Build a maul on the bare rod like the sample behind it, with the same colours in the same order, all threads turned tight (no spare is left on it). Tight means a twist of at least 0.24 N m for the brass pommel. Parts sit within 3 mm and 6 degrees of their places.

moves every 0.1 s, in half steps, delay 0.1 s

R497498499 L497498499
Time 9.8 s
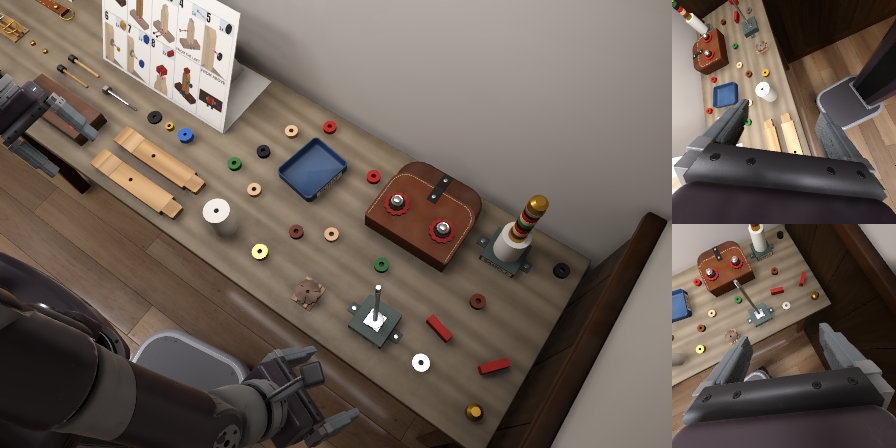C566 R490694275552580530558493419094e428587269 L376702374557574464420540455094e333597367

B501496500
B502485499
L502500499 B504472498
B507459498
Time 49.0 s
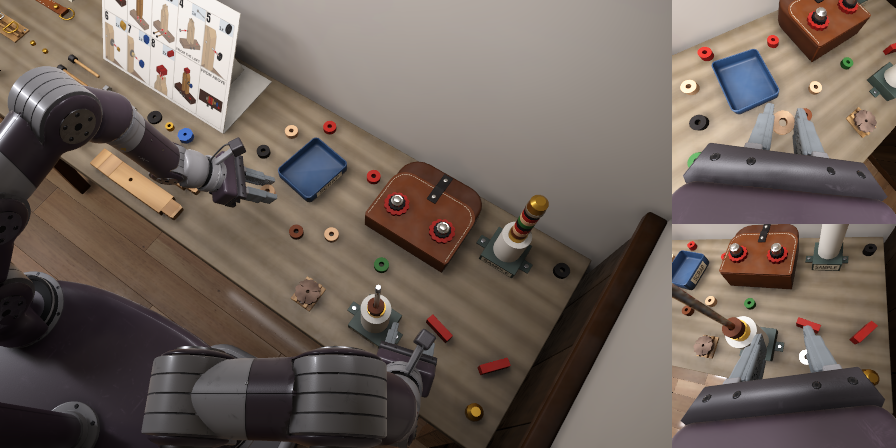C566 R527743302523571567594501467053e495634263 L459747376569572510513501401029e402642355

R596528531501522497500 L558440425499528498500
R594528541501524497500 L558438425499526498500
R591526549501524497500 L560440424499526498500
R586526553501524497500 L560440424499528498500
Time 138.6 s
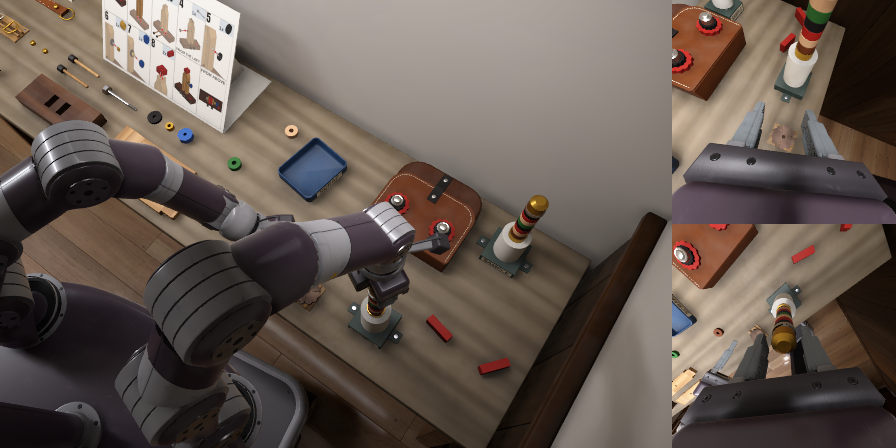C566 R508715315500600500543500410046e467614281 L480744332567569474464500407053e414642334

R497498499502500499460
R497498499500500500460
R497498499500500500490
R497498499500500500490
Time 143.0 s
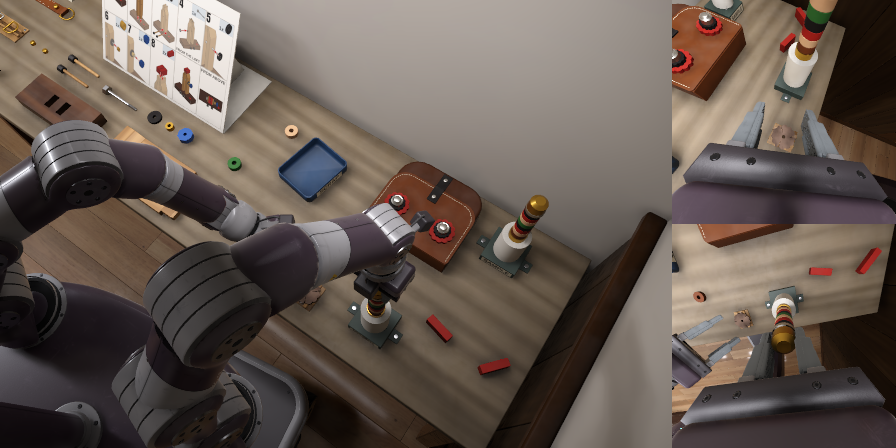C566 R508716314500600500580500440031e467614281 L480744332567569474464500407053e414642334

R496498500500500500515
hold
hold
hold
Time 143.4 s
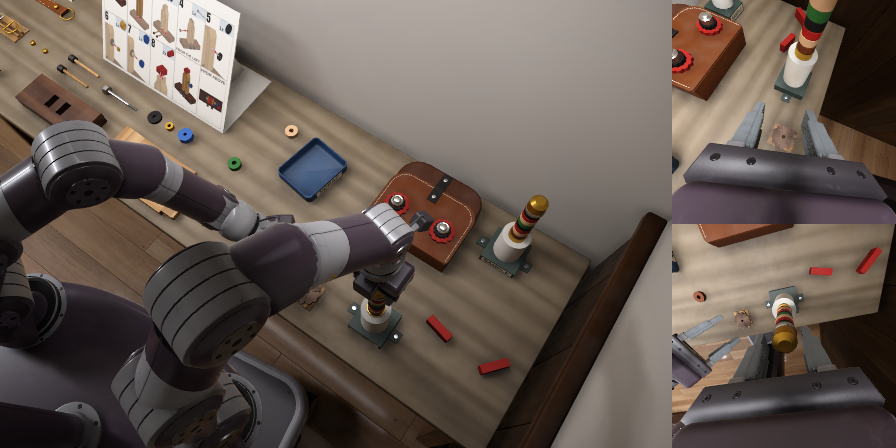C566 R508716315500600500580500440046e467614281 L480744332567569474464500407053e414642334

R497498499500496500500
R497498499500462500500e503494503
R497498497500420500500
R497498497499396498500
R497498499499392498500
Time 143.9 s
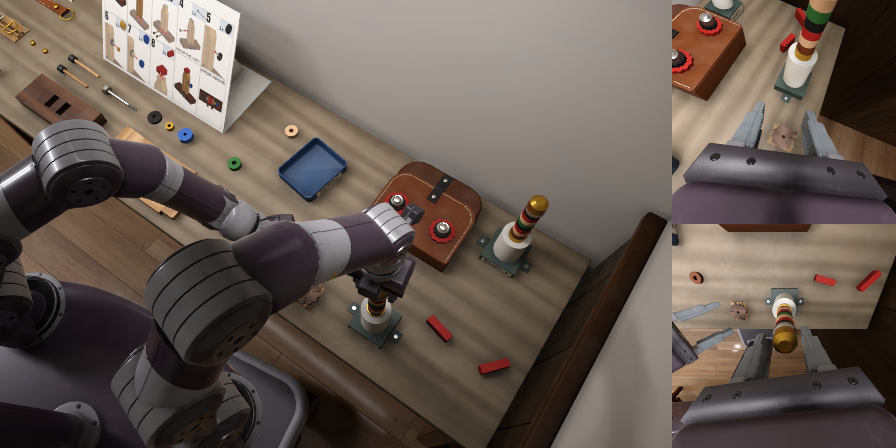C566 R508716314499600500594500466046e467613281 L480744332567569474464500407053e414641334

R497496499500390500500
R497498499500390500500
R497498499500390500500
R497498497499390498500
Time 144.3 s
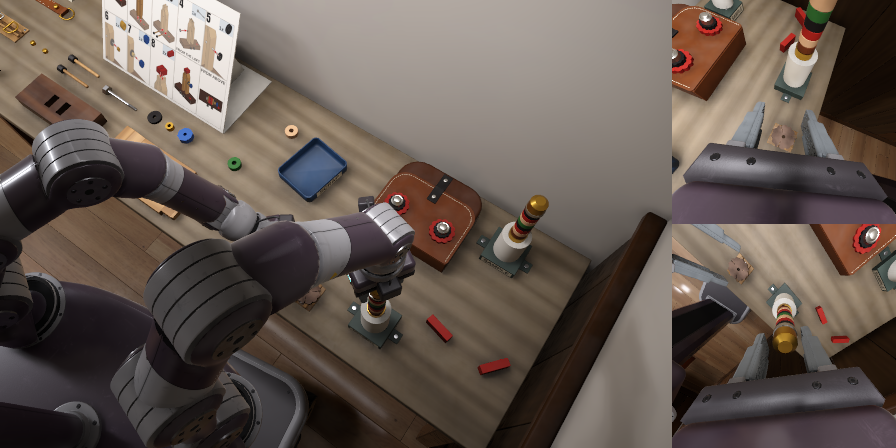C566 R508716314500600500589500546046e467613281 L480744332567569474464500407053e414642334

R497498497499390498500
R496498500500390500500
R496496500500390500500
R497498499500392500500
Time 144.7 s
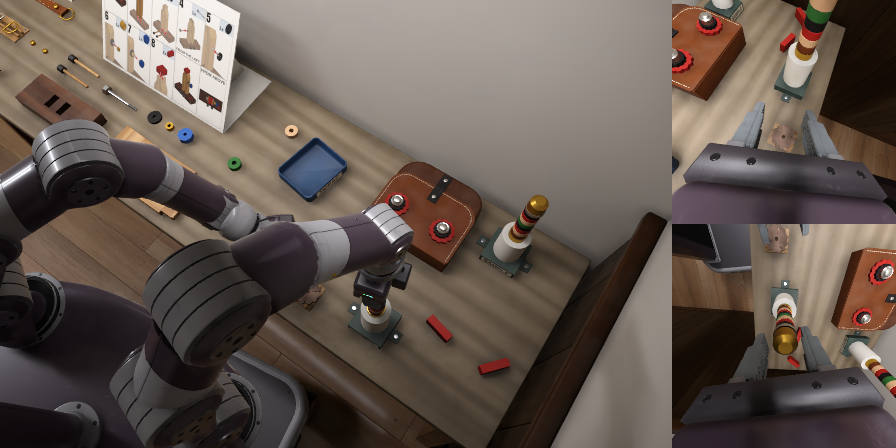C566 R508716314500600500526500597046e467613281 L480744332567569474464500407053e414642334

R497498499499392498500
R497498499499390498500
R497498499499390498500
R497498499500390500500
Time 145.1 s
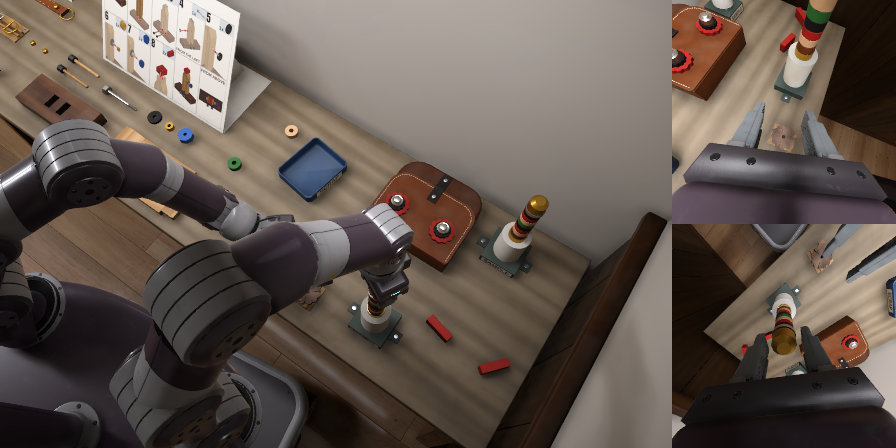C566 R508716314500600500446500584046e467613281 L480744332567569474464500407053e414642334

R497496497500390500500
R497496497499390498500
R497498499499390498500
R496498500499390498500
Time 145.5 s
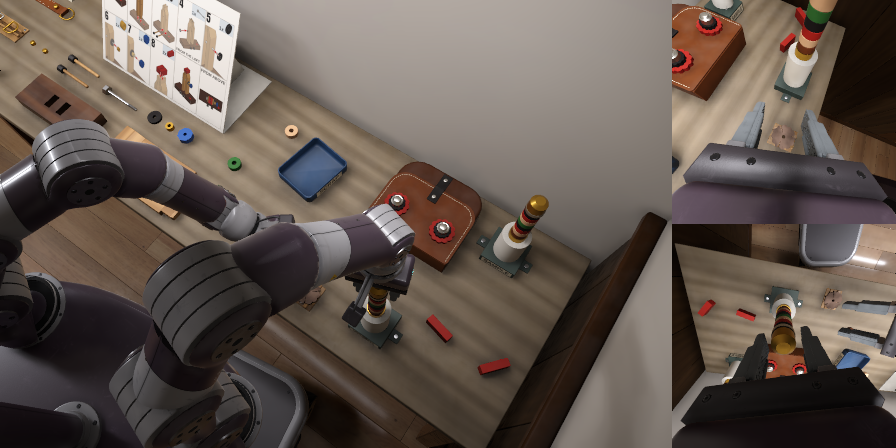C566 R508716314500600500402500517046e467613281 L480744332567569474464500407053e414642334

R497498499499392498500
R497498499499390498500
R497498499500390500500
R497498497500390500500
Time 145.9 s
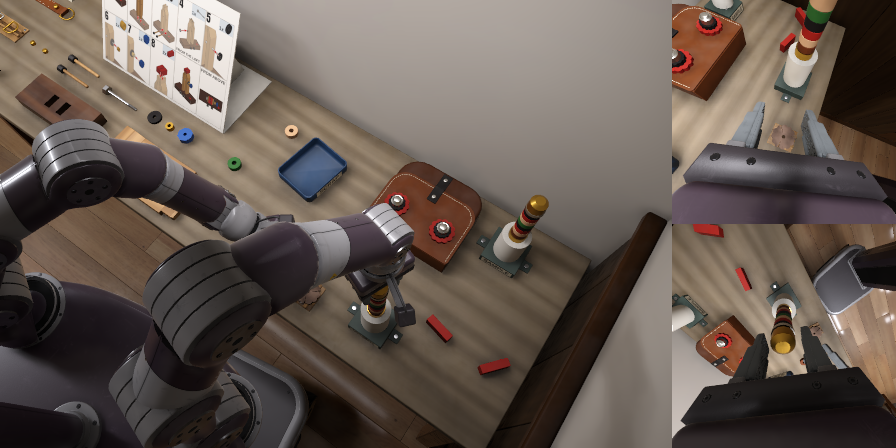C566 R508716314500600500415500448046e467613281 L480744332567569474464500407053e414642334

R497498497499390498500
R497498499499392498500
R496498500500392500500
R496498500500394500500
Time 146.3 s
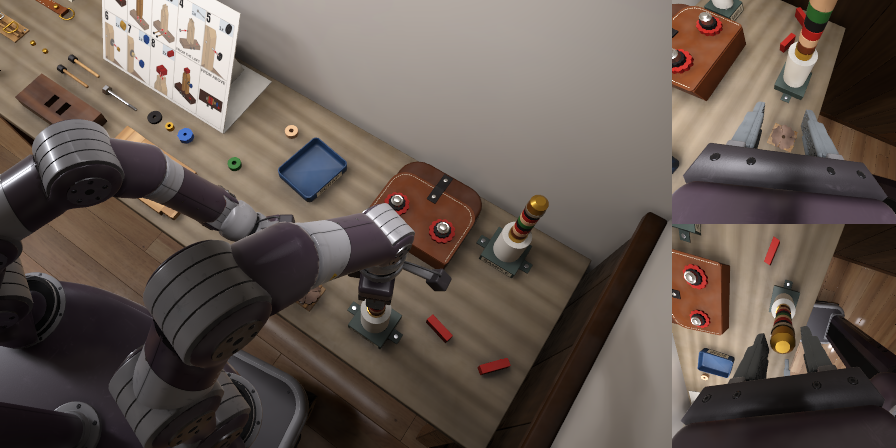C566 R508716314500600500491500400046e467614281 L480744332567569474464500407053e414642334

R497496499501426497500
R497496499502470499500
hold
R497498499500500500460
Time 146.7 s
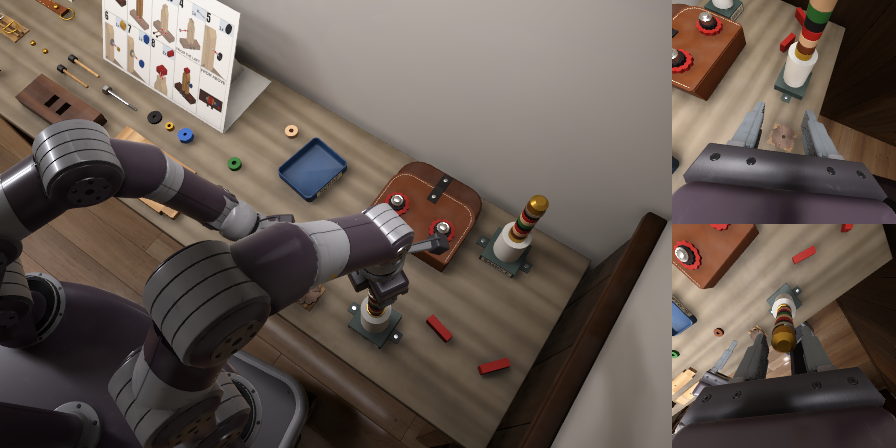C566 R508716314500600500543500410046e467613281 L480744332567569474464500407053e414642334

R497498499499500498460
R497498499500502500460
R497498499500502500490
R497498499500504500490
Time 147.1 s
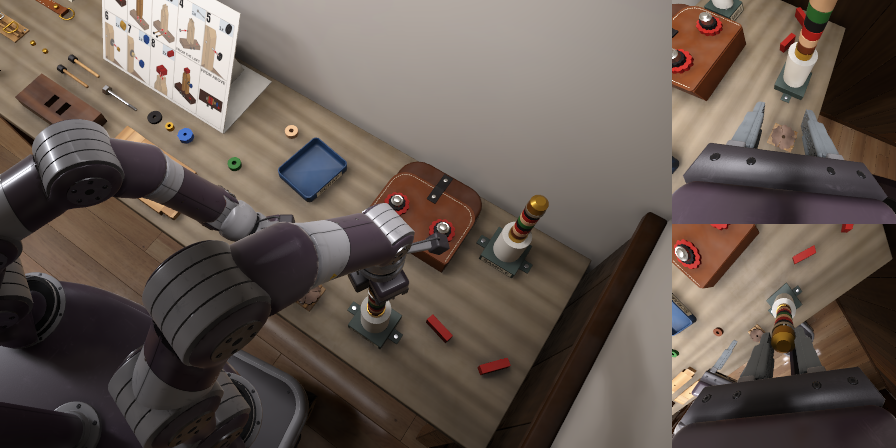C566 R508716314500600500543500410032e467614281 L480744332567569474464500407053e414642334

R497498499500536500490
R497498499500580500500
R495498498500604500500
R497498497500610500500
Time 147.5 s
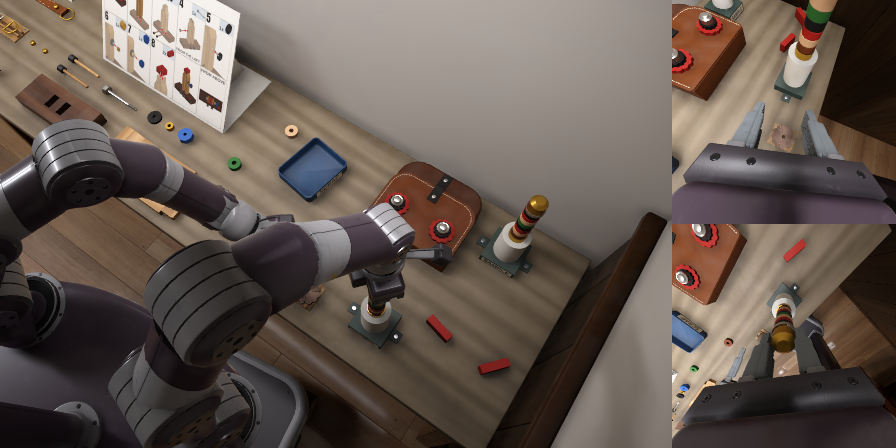C566 R508716315500600500515500401032e467614281 L480744332567569474464500407053e414642334

R497498497500610500500
R497498499501610502500
R497498499501610502500
R497500499500610500500
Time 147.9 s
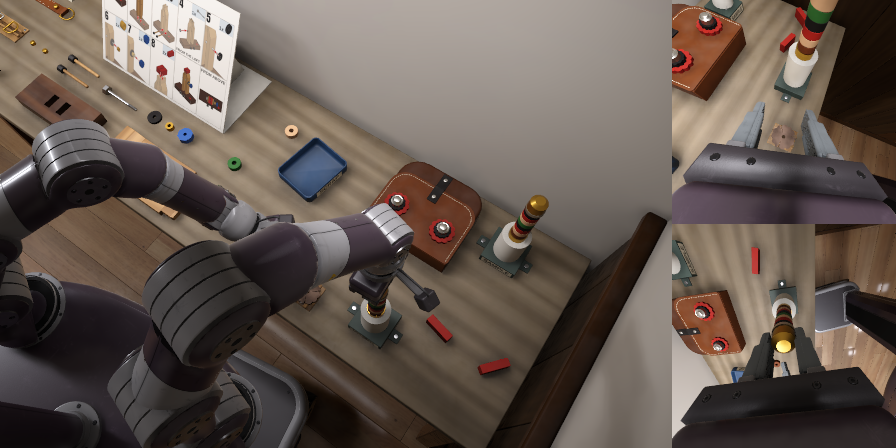C566 R508716314500600500445500416031e467614281 L480744332567569474464500407053e414641334

R495500498500610500500
R495500498501610502500
R497500499501610502500
R497500499501610502500
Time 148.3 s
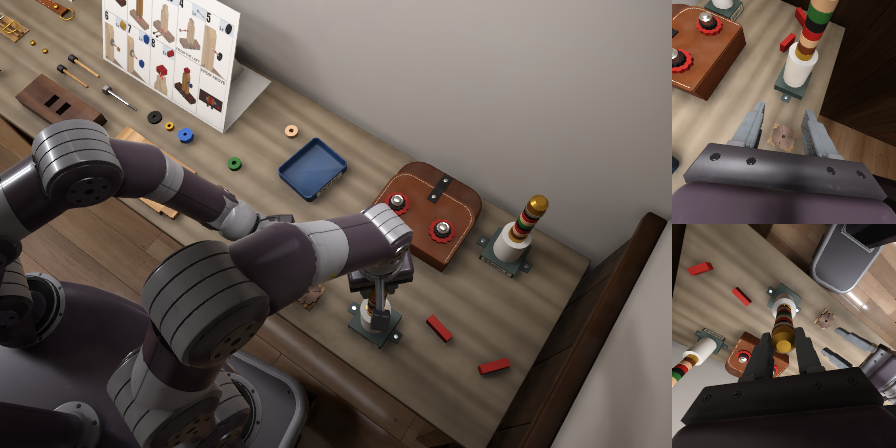C566 R508716314501600500400501494031e467613281 L480744332567569474464500407053e414641334

R497500499501610502500
R495500498501608502500
R495500498501610502500
R495500498501610502500
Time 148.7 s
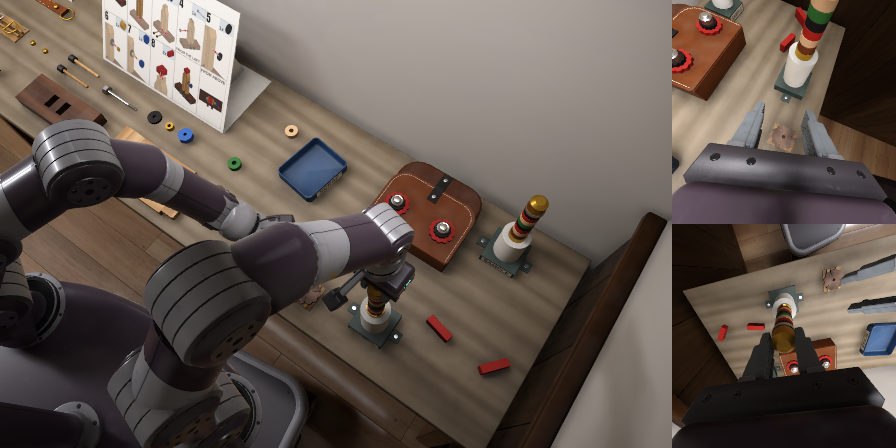C566 R508716314500600500421500562031e467614281 L480744332567569474464500407053e414642334

R496500500501610502500
R496500500501610502500
R496500500503610501500
R496500500503610501500
